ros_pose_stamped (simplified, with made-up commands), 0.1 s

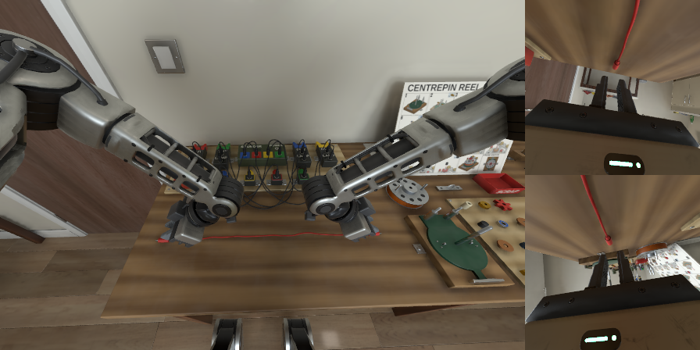R 331 -272 54, 3 -77 -64, 100 4 0, 18. L 315 229 56, -1 77 -64, -100 -2 0, 18. Base. Head 0 47. Camera 120 0 464, 68 0 -73, 0 -100 0
right_pose: {position: {x: 0.3308, y: -0.2724, z: 0.0541}, orientation: {x: 0.626, y: 0.654, z: -0.294, w: 0.306}}
right_gripper: {position: 0.0185}
left_pose: {position: {x: 0.3153, y: 0.2291, z: 0.0559}, orientation: {x: -0.645, y: 0.635, z: 0.302, w: 0.298}}
left_gripper: {position: 0.0180}
base: {forward: 0.0000, left: 0.0000, turn_left: 0.000}
head: {pan: -0.002, tilt: 0.819}

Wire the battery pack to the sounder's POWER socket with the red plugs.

right_pose: {position: {x: 0.3281, y: -0.2723, z: 0.0489}, orientation: {x: 0.627, y: 0.655, z: -0.293, w: 0.304}}
left_pose: {position: {x: 0.3128, y: 0.2292, z: 0.0490}, orientation: {x: -0.647, y: 0.635, z: 0.301, w: 0.296}}
left_gripper: {position: 0.0185}
